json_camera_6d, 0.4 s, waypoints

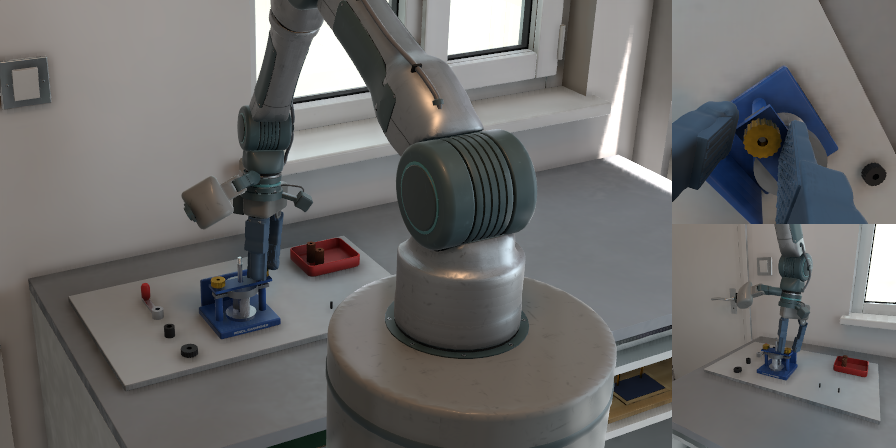R -131 80 1865, -6 95 30, -37 26 -89, 32. Base. Camera 977, 1 -90 -43
{"arm": {"position": [-0.131, 0.080, 1.865], "rotation": [0.929, 0.165, -0.332, -0.366, 0.261, -0.894], "gripper": 0.032}, "base": [0.000, 0.000, 0.000]}

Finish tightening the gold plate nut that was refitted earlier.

{"arm": {"position": [-0.130, 0.080, 1.867], "rotation": [0.929, 0.167, -0.331, -0.366, 0.263, -0.893], "gripper": 0.013}, "base": [0.000, 0.000, 0.000]}
